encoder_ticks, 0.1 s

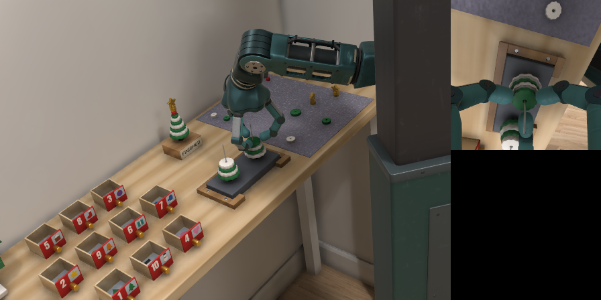R joints -77 -7 114 -31 -81 -130, 200 277 915, 0 0 -100, -90 -43 0, 30, tips 0 -25 137, 19 11 137, -19 11 137. Torso joints 813. Base. Camera -827 353 1592, 83 -1 -55, -13 -98 -17
1171,1967,3343,1699,1131,567,30,0,-25,137,19,11,137,-19,11,137,813,0,0,2048

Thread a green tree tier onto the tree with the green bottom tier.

1171,1967,3342,1699,1131,567,41,0,-29,137,25,14,137,-24,14,137,813,0,0,2048
